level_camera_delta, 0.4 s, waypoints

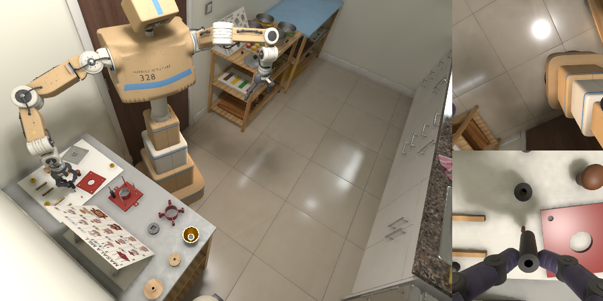R -675 1202 645, -1 100 0, 57 1 82, 13, tips 0 -14 146, 0 15 146. L 256 852 1027, 0 100 0, -86 0 -50, 126, tips 0 75 146, 0 -74 147. Base. Camera 1305, 8 79 60, 99 -10 0

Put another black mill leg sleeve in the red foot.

R522439532501500500487t500508497i500488495 L500500500500500500500 B500500500
